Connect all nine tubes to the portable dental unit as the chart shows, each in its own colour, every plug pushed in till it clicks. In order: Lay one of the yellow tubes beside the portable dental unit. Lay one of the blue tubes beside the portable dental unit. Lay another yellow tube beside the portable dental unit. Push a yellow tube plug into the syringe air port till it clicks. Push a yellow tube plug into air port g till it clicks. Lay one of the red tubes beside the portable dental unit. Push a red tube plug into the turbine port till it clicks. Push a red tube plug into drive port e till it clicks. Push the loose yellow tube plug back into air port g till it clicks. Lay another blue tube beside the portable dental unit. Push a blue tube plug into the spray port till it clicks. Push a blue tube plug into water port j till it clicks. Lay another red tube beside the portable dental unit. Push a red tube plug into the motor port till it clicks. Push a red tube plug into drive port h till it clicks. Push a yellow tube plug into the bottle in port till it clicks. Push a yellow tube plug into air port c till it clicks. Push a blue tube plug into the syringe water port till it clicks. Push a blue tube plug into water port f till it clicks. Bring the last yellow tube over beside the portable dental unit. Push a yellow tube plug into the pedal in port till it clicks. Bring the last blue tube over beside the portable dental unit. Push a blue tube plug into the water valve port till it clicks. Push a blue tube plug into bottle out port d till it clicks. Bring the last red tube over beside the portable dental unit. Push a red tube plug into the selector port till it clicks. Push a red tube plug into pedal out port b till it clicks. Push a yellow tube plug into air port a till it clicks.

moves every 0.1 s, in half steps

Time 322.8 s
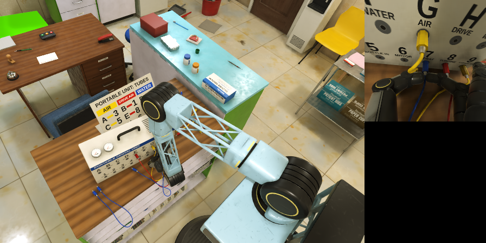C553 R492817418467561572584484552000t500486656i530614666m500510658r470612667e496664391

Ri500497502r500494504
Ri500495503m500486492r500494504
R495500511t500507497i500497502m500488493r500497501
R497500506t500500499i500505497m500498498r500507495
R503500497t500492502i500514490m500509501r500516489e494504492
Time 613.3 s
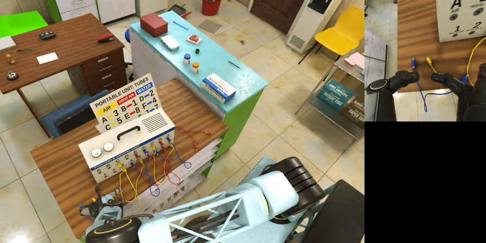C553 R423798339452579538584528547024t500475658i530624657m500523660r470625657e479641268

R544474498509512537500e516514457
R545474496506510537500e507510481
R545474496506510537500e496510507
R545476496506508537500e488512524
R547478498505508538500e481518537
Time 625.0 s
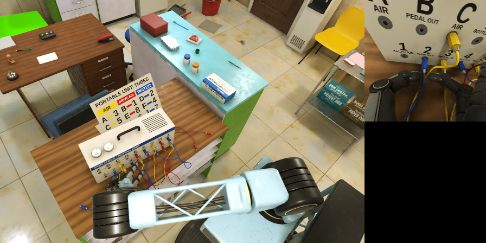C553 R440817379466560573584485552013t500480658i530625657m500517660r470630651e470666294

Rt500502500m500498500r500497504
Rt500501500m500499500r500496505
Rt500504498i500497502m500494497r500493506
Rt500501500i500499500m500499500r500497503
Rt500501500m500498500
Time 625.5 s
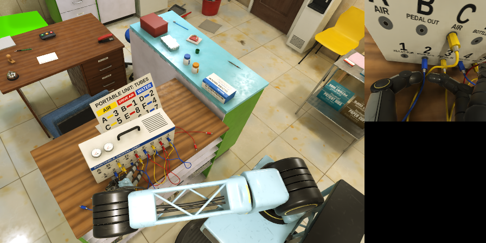C553 R440816379467561572584485552007t500483657i530622658m500513659r470624657e470665294

Rt500506497i500497503m500491496r500496504
Rt500500501i500502499m500500501r500499500
Rt500501500i500501500m500498500
R499500501t500499502i500502498m500504503r500503497
R497500506t500500501r500503497
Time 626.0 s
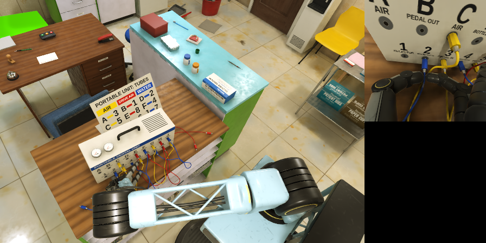C553 R440816379466561572584485552004t500484657i530625657m500511659r470620661e470665294

R495500511t500501501m500500501r500505495
R495498511t500505500m500495500
R493498510
R493498513t500504501m500495500
R492498517t500502499i500504496m500495497r500504496
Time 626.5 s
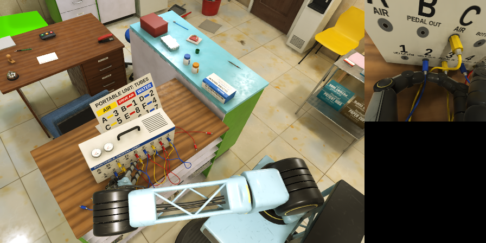C553 R439817380467561572584484552001t500487658i530620661m500511661r470620661e470665296

R490498519t500507495i500501499m500486491r500501499
R489498520t500512492i500497502m500478485r500498502
Rt500514492i500494504m500476485r500495504
Ri500494504r500494505
Ri500497502m500478486r500493505
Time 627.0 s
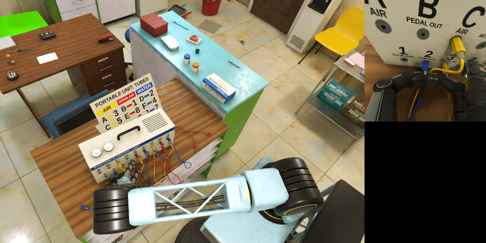C553 R438817382466561572584484552000t500487656i530609669m500508658r470615665e470666297

Ri500499500r500494504
Rt500513493
R493496513
hold
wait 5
Ri500505497r500504498
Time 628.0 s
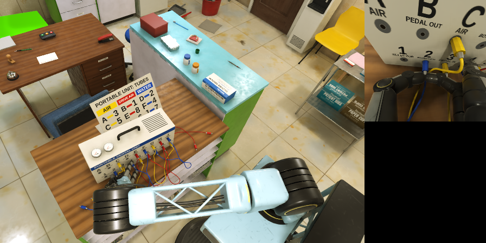C553 R438817382466561572584484552000t500488656i530602674m500508658r470604673e470666297

hold
hold
hold
R496498507t500512494i500503498m500481488
R500502503t500507497i500505496m500488493r500506496
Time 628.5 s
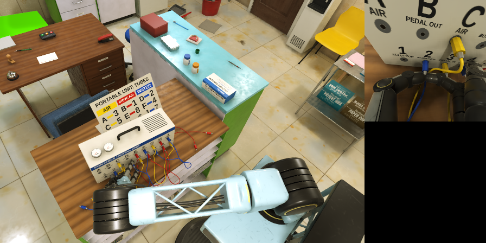C553 R438817382466561572584484552000t500488656i530607671m500508658r470608670e470666297

Rt500498500i500508494m500502499r500510493
R499500501t500490502i500515488m500512501r500509493
Rt500488502m500514502r500506495
Rt500488503i500513489m500513502r500505496
Rt500494501i500508493m500509501r500507495
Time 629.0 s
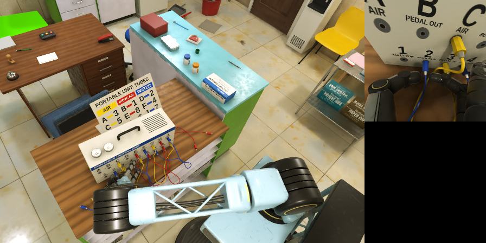C553 R438817382466561572584485552018t500478658i530617663m500520660r470615665e470666297

Rt500499500i500507494m500506501r500505495
Rm500505501r500505495
R504498499t500499500m500506501r500506494
R511496488i500504497r500510491
R521490473e504494473
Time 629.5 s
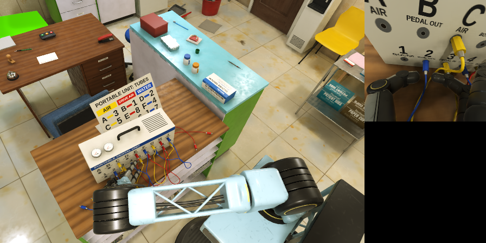C553 R439817381466561572584485552025t500476658i530623658m500524660r470619662e470666296

R527482457m500503501
R526472444i500501499r500506494
R513458440m500497500
R497444439m500496499r500506494
R475440437501498499500m500496499r500506493e515436450
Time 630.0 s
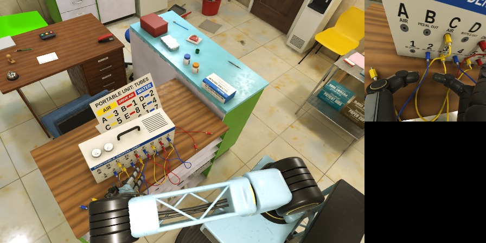C553 R443808366466561572584485552027t500475658i530625657m500525661r470623658e472655286

R455446434500490497500r500503497e515444459
R442472439496480496500e511464472
R437498450496468496500m500499500
R438514454496462499500
R438516454496462499500
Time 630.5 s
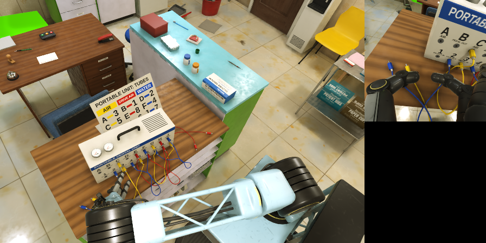C553 R428802351453563561570484570024t500475658i530625657m500523660r470623658e474647279

R438516454497462500500
R440518456500460503500e495520514
R441524460501460504500e495532511
R444528466502464507500
R457532487500478506500
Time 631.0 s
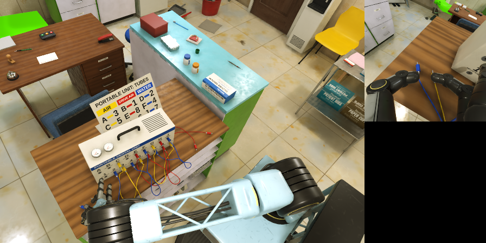C553 R411807339434562543542484589024t500475658i530625657m500523660r470623658e473654282

R476538508500490503500
R489526512
R496512507
hold
hold
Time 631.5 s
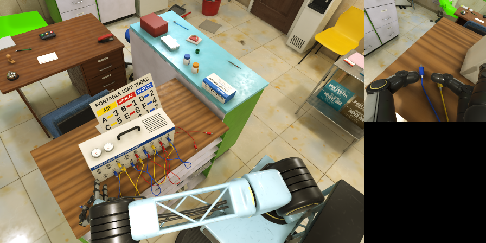C553 R407812340431561540539484591024t500475658i530625657m500523660r470623658e472660286

hold
hold
R494512503500492503500
R486524506502484507500
R482532507504480510500e499554516
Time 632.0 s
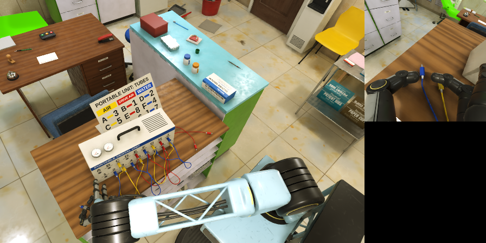C553 R405815340428559536534484593024t500475658i530625657m500523660r470623658e471664288

R482532507504482510500e502558510
R489534503503488508500
R496532501
R500520503
Rt500501501m500498500r500501499
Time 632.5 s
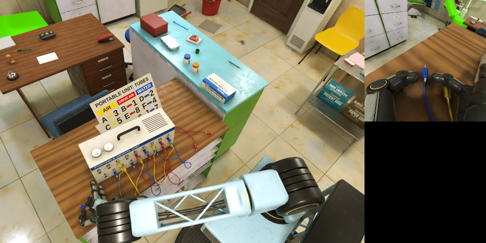C553 R402821341421554530526485595024t500476657i530625657m500523660r470623658e472674291

Rt500504501m500495500
hold
R503512503t500505500m500495500
Rm500495500
Rt500504500m500495500
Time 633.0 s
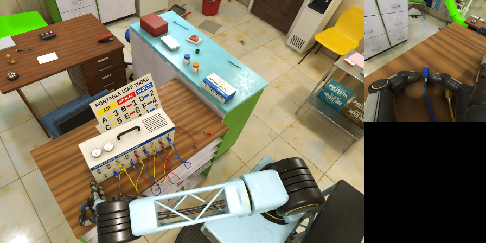C553 R402821340421554530526486595015t500478658i530625657m500516660r470623659e472674291

Rt500505500m500495500
Rm500495500
Rt500505499m500501500
Rt500506499m500502500r500502498
Rt500503498i500499501m500495498r500501499
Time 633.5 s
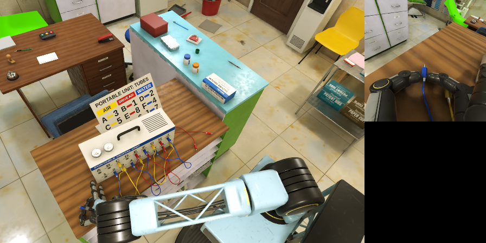C553 R402822341421554530526485595009t500481658i530625657m500513660r470623659e472674291

Rt500508495i500494505m500485492r500498501
Rt500513492i500493506m500478486r500495504
Rt500515491i500492506m500477485r500492507
R503512503503498500500i500492506m500477485r500491507
Rt500516491i500492506r500491507
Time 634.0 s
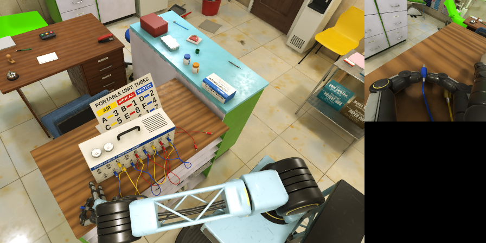C553 R402821341422554531526484595007t500481658i530616664m500511660r470619662e472674291

Ri500492505m500476484r500491507
Ri500492505
Ri500492505r500490507
R503508500i500492505
R507490496i500492505
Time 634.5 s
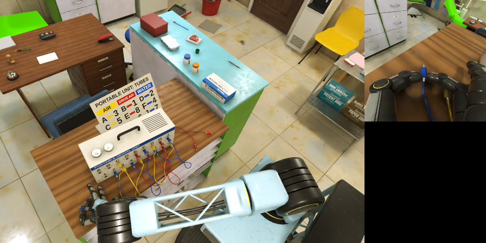C553 R402821341422554531526483595007t500481658i530604672m500511660r470616664e472674290

R512468487i500493504
R515446481500500500500r500492505e501444476
R521436481501504499500t500514492i500497501m500478486r500492505e504434467
R532438492504512493500t500513492m500480487r500493504
R544446506508522489500t500514491i500498500m500478485r500494503
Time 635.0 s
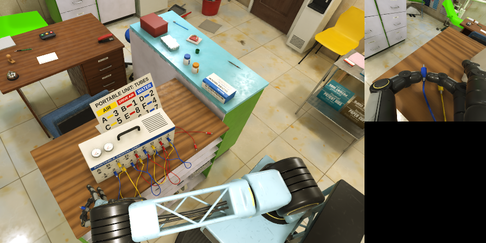C553 R408808337424556534529481594007t500481658i530596676m500511661r470603673e472659284

R553452517511528486500t500515490m500476483e517442445
R558458520512532484500r500497501e523456433
R558460523514534486500t500515491r500496502e526470430
R560462524517534486500r500496502
R561468529520534485500e524490440
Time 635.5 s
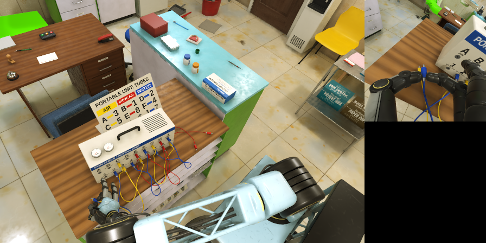C553 R424797344445559559550467580007t500481658i530595676m500511661r470597676e478648268

R563474533521532484500e511488477
R563480541524528481500e501496499
R563488550525524477500e499506501
R563496553525520474500
R562500554525518474500
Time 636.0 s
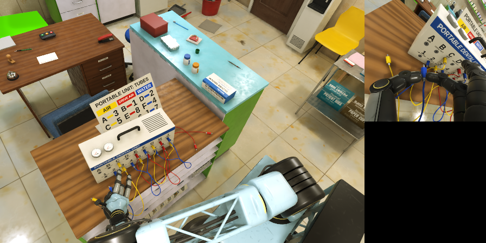C553 R442792355471552580557442558007t500481658i530595676m500511661r470596676e479648267

R561502558524518473500
R561504558524518473500
R559504557524516473500
R559504557524516473500
R545504560521514478500t500514492i500499501m500478485r500499500e487548534
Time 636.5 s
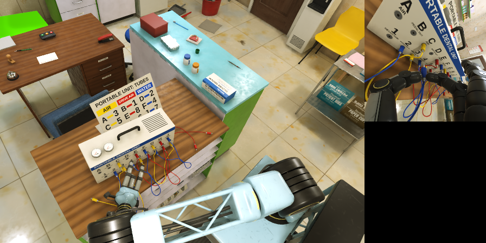C553 R458793371495537593546418535007t500481658i530595676m500511660r470596676e474657277

R529506562517512483500t500515491m500477484
R504508559511508488500t500514492m500478485r500499500
R485510555506502494500t500511494i500497501m500483489r500497501
R477508547t500507496i500497501m500488493
R478508537500500500500t500508496i500499500m500487492r500499501e496516521
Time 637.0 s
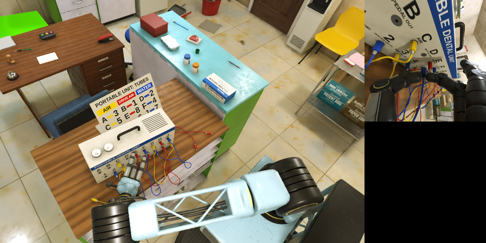C553 R459795387504529596539412525007t500481658i530592677m500511661r470593677e472666287

R485504522t500507496m500488493e497510514
R493500510i500502499r500501499e499502507
Rr500501499
hold
Ri500501500
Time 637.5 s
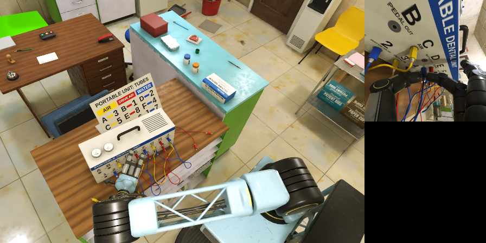C553 R457795390504529596540412525007t500481658i530593676m500511661r470593677e471667289

hold
hold
R500500503504498501500
R497500506507496504500
R497502506507496504500
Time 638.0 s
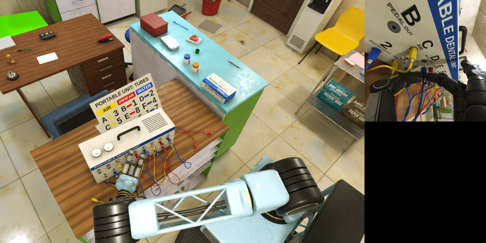C553 R457795390502526596541412523007t500481658i530594676m500511661r470594677e472669288

R499500504506496503500
R499500504
R500500503503498503500
hold
hold
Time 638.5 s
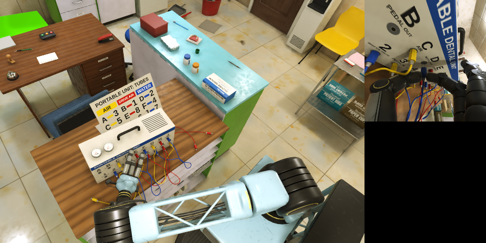C553 R456795391500523597542412521007t500481658i530594677m500511661r470594677e472672286

hold
hold
R500498503
R500498506500502500500
hold
Rt500509496m500487493r500501500
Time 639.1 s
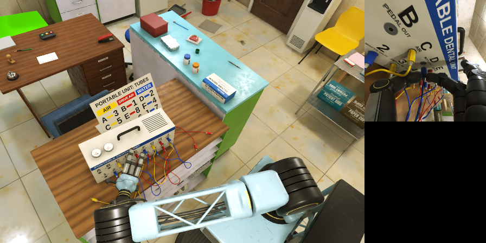C553 R456795392501523597542412520007t500481658i530594677m500511661r470594676e472672287

hold
hold
R497500503
R496500504
R496500507
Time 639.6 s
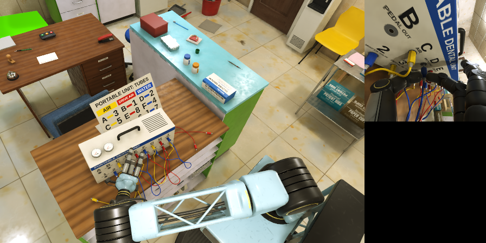C553 R455795393500523597542412520007t500481659i530594677m500511661r470595676e472672288

R496500507
R496500507
R496500507t500509495m500486492
R495500509t500511494m500483490
R495500511t500512493m500481488
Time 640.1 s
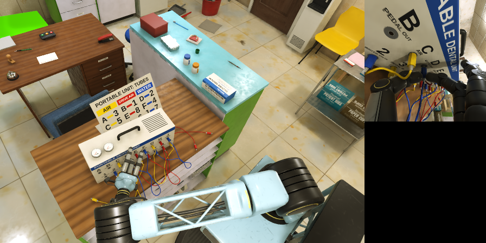C553 R454795394500523597542412521006t500482659i530594677m500511661r470595676e472672289

Rt500514492m500479487
Rt500515491m500477485
Rt500517490m500475483
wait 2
R499498504
R501498501i500501500
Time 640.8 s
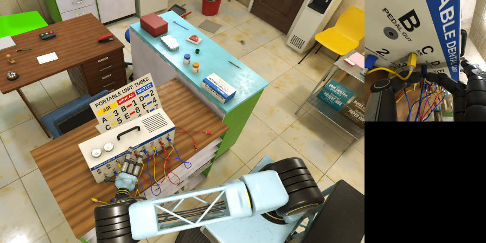C553 R454795394500523597542412521006t500482659i530594677m500511661r470595676e472672289

Rt500513492i500508496m500482488r500508496
Rt500505496i500517491m500495495r500519490
Rt500500499i500522486m500505499r500522486
Rt500499499i500520486m500506499r500520486
Rt500498500i500515488m500506500r500511491
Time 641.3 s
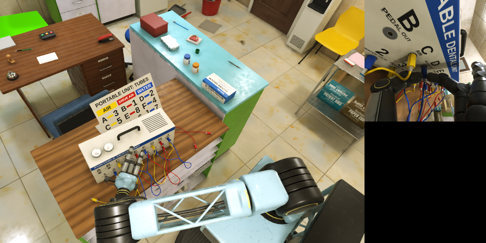C553 R454795394500523597542412521009t500482658i530616664m500514660r470615665e472672289

Rr500510492
Rm500501500
R501500499t500499500
R504502493496500501500
R508502486490502504500
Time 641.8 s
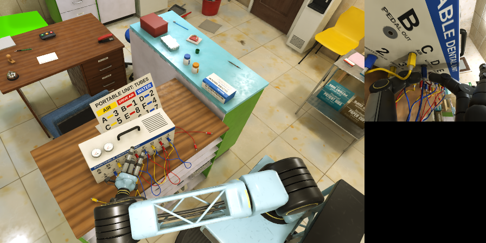C553 R455795393500524597543412522014t500480658i530624657m500517660r470623659e472671289

R511504483489502503500e500478492
R512504487490502504500t500501500
R513508496494502503500
R514510505497502500500
R510508507
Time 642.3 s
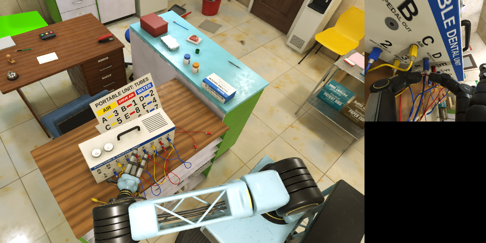C553 R458797391501531595546415527013t500481658i530624657m500517660r470623659e472669288

hold
hold
Rt500503500m500496500
R501500501t500502499i500500501m500497498r500501499
Rt500506497i500497503m500490495r500499501
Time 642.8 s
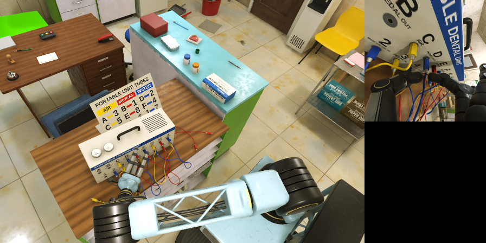C553 R459798391501531595546415527009t500483658i530625657m500515660r470623659e472669288

Rt500502500i500500501m500498500r500502498
Rt500503499i500498502m500495499r500501499
Rt500504498i500492506m500493497r500497503
R499500504t500502499i500493506m500496498r500492506
R495500509t500501500i500492506m500499500r500492506
